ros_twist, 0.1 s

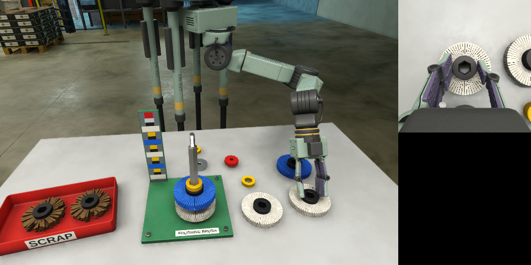R 820 -144 46, 47 -27 -84, -50 -87 0, 47. Base. Camera 1049 -675 563, -69 47 -54, 58 82 -3

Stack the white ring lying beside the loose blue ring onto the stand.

twist: {linear: {x: 0.001, y: 0.001, z: 0.035}, angular: {x: 0.00, y: 0.00, z: 0.00}}
gripper: {position: 0.038}
cmd_vel: {linear: {x: 0.000, y: 0.000}, angular: {z: 0.00}}
